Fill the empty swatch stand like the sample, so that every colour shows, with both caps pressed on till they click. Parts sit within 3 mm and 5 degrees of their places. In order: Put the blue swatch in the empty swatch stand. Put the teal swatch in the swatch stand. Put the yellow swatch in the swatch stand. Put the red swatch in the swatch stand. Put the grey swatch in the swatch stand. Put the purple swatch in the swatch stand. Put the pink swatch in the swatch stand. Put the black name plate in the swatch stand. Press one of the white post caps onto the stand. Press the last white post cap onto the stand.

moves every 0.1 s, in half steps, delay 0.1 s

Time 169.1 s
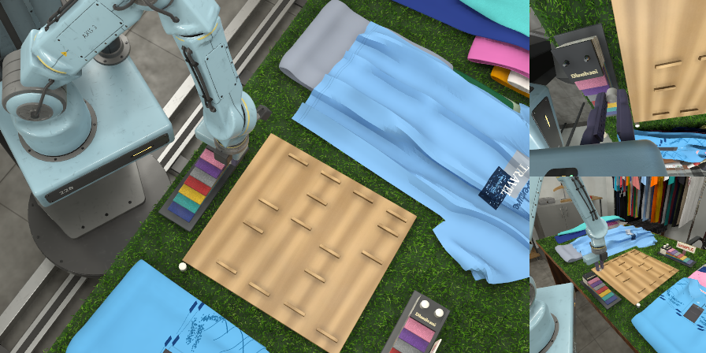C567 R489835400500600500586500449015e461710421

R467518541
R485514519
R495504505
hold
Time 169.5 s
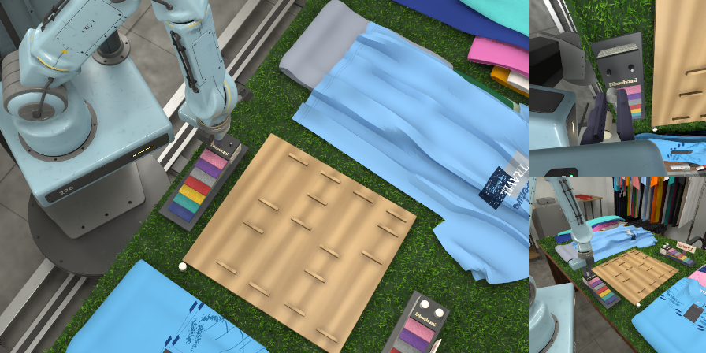C567 R481838410500600500586500449015e459709424

hold
R508502511
R514504522
R515508524
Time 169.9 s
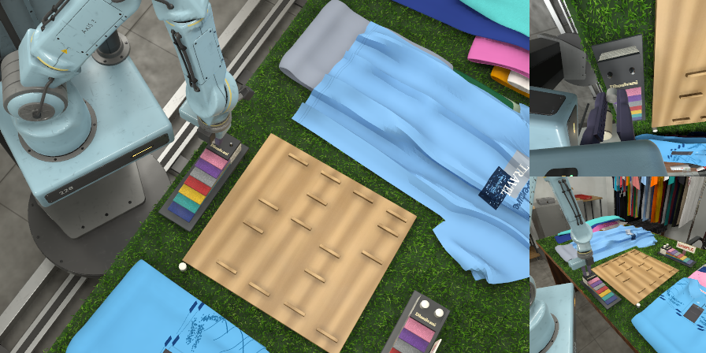C567 R482838412500600500586500449015e459709424

R509510517
R504514509
R503514504
hold
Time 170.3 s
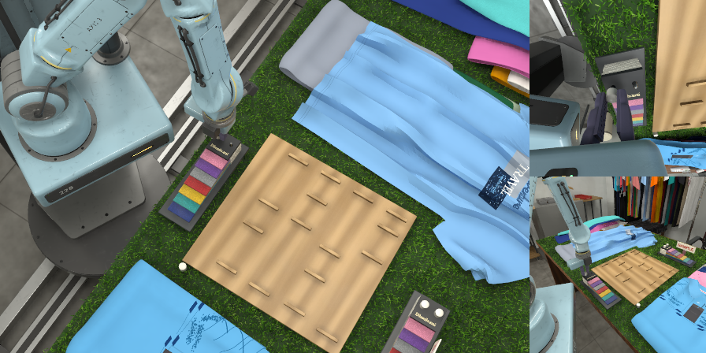C567 R484841415500600500586500449015e461712427

R500502500
hold
hold
R500506500
R500510500
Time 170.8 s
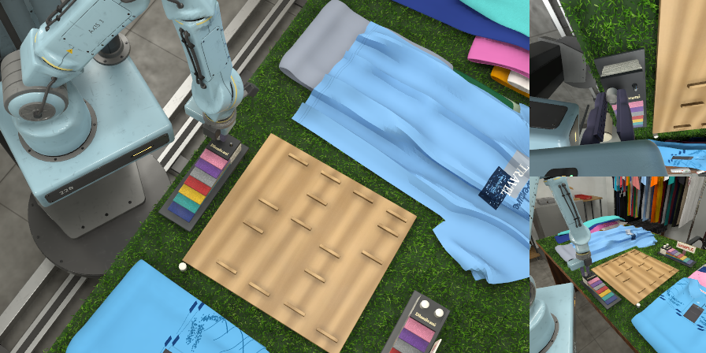C567 R484841415500600500586500449015e463712426

R500512500
R500510500
hold
R500508500
